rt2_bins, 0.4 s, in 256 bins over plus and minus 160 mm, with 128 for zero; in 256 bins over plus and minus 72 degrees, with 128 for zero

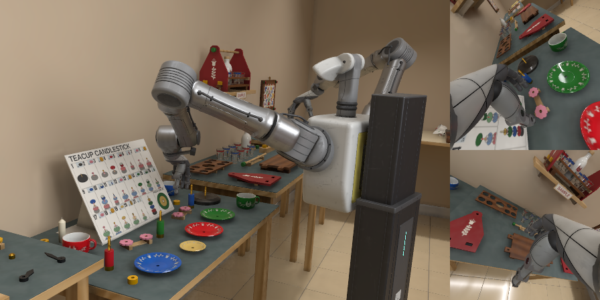R 503 -486 331, 0 0 -100, 100 0 0, 104, tips 9 -10 133, 25 112 135, 7 113 135, -11 113 131. L 560 224 117, 0 0 -100, -47 88 0, 67, tips 12 -9 134, 26 -92 136, 6 -93 135, -11 -43 71. Base. Camera -585 1363 570, 63 -76 -19, -76 -65 5

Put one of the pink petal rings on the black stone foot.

0 128 128 128 128 128 128 0 128 128 128 128 128 128 128 128 128 128 128 128 129 132 85 128 128 123 116 128 126 128 128 129 128 128 131 128 128 128 129 128 128 128
